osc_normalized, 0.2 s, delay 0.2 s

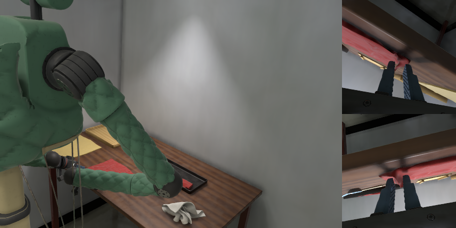R 352 9 30, 82 1 -57, -1 100 0, 16. L 350 216 29, 83 0 -56, -18 95 -26, 16. Base. Camera -443 -1088 957, 71 60 -35, 67 -74 9

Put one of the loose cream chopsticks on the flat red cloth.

[-0.061, -0.011, 0.101, -0.015, 0.027, 0.014, 0.72, -0.058, 0.009, 0.106, 0.018, 0.037, -0.007, 0.71, 0.000, 0.000, 0.000]
